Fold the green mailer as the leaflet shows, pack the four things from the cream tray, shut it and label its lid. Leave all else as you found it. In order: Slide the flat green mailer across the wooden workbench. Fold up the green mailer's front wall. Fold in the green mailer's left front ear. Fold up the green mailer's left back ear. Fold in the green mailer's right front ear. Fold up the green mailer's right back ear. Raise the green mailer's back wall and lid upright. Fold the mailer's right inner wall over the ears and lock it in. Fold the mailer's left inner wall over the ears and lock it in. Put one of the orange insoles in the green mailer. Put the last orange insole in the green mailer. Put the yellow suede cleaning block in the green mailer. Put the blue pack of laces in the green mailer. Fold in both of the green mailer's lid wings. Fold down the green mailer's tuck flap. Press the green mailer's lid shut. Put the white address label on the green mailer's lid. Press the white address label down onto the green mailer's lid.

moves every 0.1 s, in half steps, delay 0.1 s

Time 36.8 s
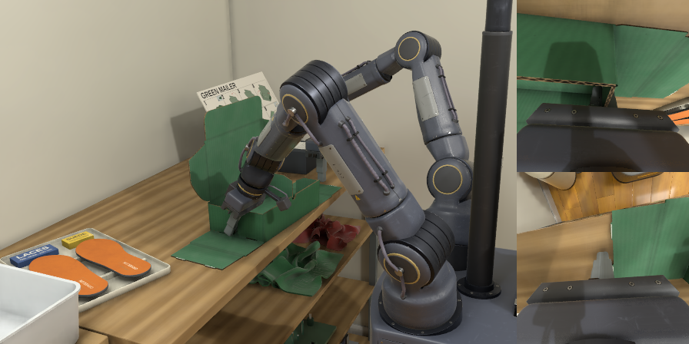C518 R537641676500600500446500416000e594545637 L473640585460588526446500416002e518545509

R492500487
R495492489
R499486496498500502500
R499484496489500507500
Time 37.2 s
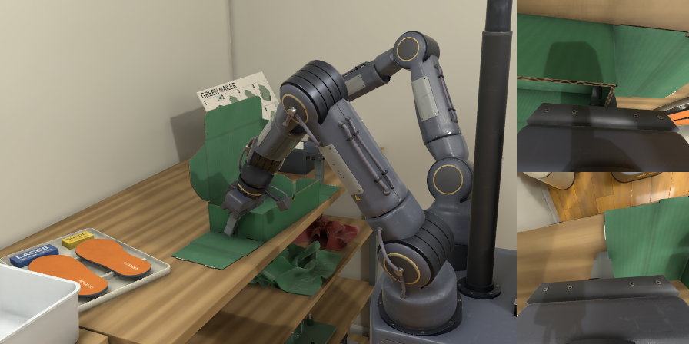C518 R536642674500600501446500416000e594545637 L473640585460588526446500416002e518545508

R497484495485500510500
R497484494482500512500
R497482492480500513500
R493478489471500518500
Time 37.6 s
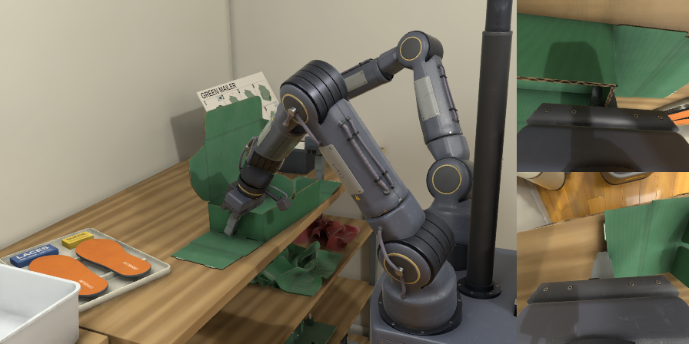C518 R535638673493599491446489417000e596545638 L473640585460588526446500416002e518545508

R490474483465500523500
R487472478460498527500
R483474474462498525500
R478484467469500520500
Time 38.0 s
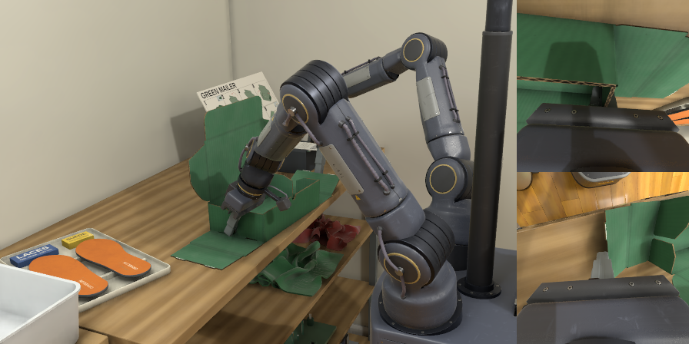C518 R534633671478592467450461423000e600547642 L473640585460588526446500416002e518545508

R473494458478500515500
R474516456487498506500
R482528469
R485538474
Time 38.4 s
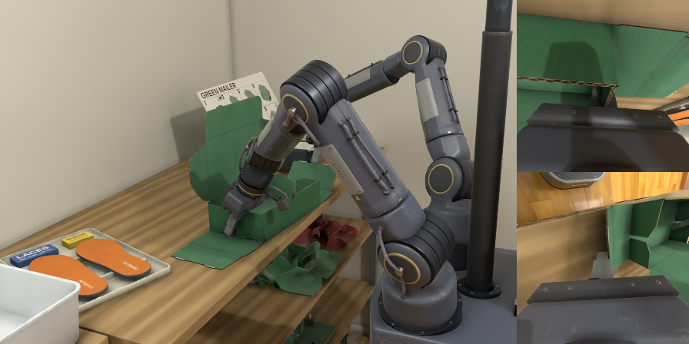C518 R530631665469583453455444430000e600549644 L473640585460588526446500416002e518545508

R485540476
R485540474
R485532474500498498500
R484518472507498493500
